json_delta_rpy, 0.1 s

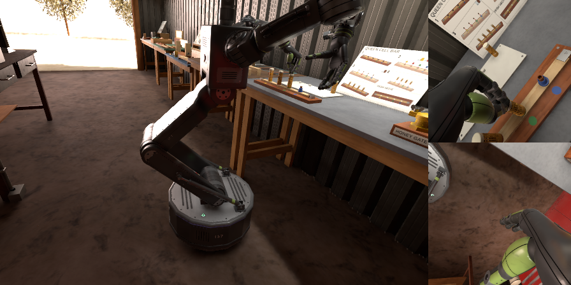R 288 -308 1010, -87 -17 -47, 50 -30 -81, 96, tips 15 -12 123, 21 106 124, 4 106 125, -13 107 122, -28 104 102. L 442 126 942, 3 3 -100, -99 14 -3, 0, tips 15 -42 124, 23 -49 125, 6 -50 125, -10 -41 61, -21 -40 55. Base. Camera -232 -1052 1132, 19 87 -45, 98 -19 5

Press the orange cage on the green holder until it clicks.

{"left": {"position": {"x": -0.5, "y": 0.6, "z": 1.5}, "grip": 0.11, "thumb": {"thumb_x": 0.3, "thumb_y": 11.5, "thumb_z": 0.9}, "index": {"index_x": 0.3, "index_y": -10.8, "index_z": 0.3}, "middle": {"middle_x": 1.0, "middle_y": -10.1, "middle_z": 1.1}, "ring": {"ring_x": 0.0, "ring_y": 1.0, "ring_z": 1.1}, "little": {"little_x": -0.8, "little_y": 0.0, "little_z": 1.2}}}
